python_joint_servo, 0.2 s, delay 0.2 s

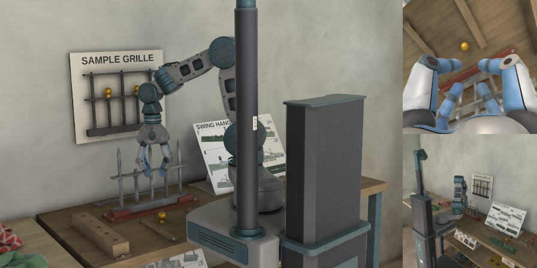R joints 33 -62 4 119 0 58 21, 470 67 175, -1 0 -100, 99 15 -1, 47, tips 0 -33 157, 33 0 157, 0 33 157, -34 0 157. Torso joints 590. Base. Camera -860 964 600, 76 -63 -19, -64 -77 -2
arm.servo_j([0.569, -1.090, 0.068, 2.073, -0.005, 1.008, 0.374])
arm.gripper.move(0.047)
arm.move_thumb(0.000, -0.033, 0.157)
arm.move_index(0.033, 0.000, 0.157)
arm.move_middle(0.000, 0.033, 0.157)
arm.move_ring(-0.034, 0.000, 0.157)
torso.move(0.590)
base.move(0.000, 0.000, 0.000)

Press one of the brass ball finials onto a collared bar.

arm.servo_j([0.595, -1.162, 0.133, 2.198, 0.005, 0.812, 0.098])
arm.move_thumb(0.000, -0.034, 0.157)
arm.move_middle(0.000, 0.034, 0.157)
